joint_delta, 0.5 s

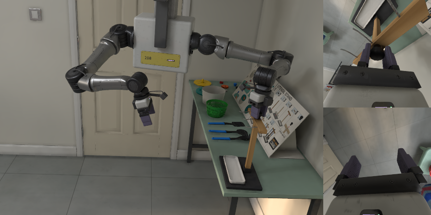R joints 65 20 -73 104 -103 85 -16, 454 29 263, -8 32 -94, 99 9 -5, 94. L joints 17 84 -15 113 -95 94 -114, 392 502 320, 0 0 -100, -67 74 0, 32. Torso joints 436. Base. Camera 1767 297 932, -90 -15 -42, -19 98 6

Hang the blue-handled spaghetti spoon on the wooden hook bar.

R499500500498500499498460 L500501500501501501495516
